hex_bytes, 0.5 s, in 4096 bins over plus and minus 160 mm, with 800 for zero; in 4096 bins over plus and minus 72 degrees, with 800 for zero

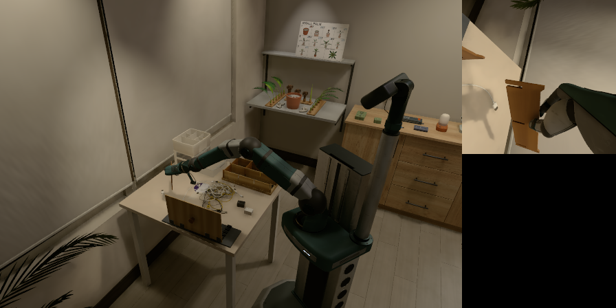R -333 976 1451, -22 65 73, -98 -11 -19, 0, tips 15 39 124, 16 53 125, 6 45 63. Base. Camera 1151, 0 51 86, 100 0 0

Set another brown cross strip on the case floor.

8068067FB800800800FEC80080080080080080080080080080A8007FE
